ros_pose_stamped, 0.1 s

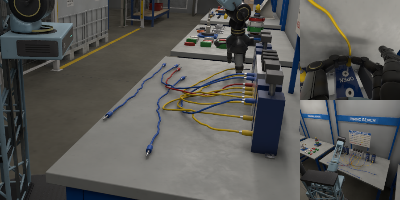R 905 185 877, 18 25 -95, 16 95 28, 6, tips 0 -17 158, 30 92 177, 0 13 159, -30 93 177. Base. Camera 368 -1426 1293, 9 94 -33, 100 -8 4
pose: {position: {x: 0.9051, y: 0.1850, z: 0.8773}, orientation: {x: 0.092, y: 0.983, z: 0.135, w: 0.080}}
gripper: {position: 0.0064}
thumb: {thumb_x: 0.0000, thumb_y: -0.0171, thumb_z: 0.1579}
index: {index_x: 0.0303, index_y: 0.0924, index_z: 0.1770}
middle: {middle_x: 0.0000, middle_y: 0.0126, middle_z: 0.1595}
ring: {ring_x: -0.0303, ring_y: 0.0927, ring_z: 0.1769}
base: {forward: 0.0000, left: 0.0000, turn_left: 0.000}

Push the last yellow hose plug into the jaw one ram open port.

pose: {position: {x: 0.9118, y: 0.1830, z: 0.8766}, orientation: {x: 0.128, y: 0.980, z: 0.132, w: 0.071}}
gripper: {position: 0.0000}
thumb: {thumb_x: 0.0000, thumb_y: -0.0096, thumb_z: 0.1536}
index: {index_x: 0.0303, index_y: 0.0937, index_z: 0.1763}
middle: {middle_x: 0.0000, middle_y: 0.0006, middle_z: 0.1527}
ring: {ring_x: -0.0303, ring_y: 0.0928, ring_z: 0.1770}
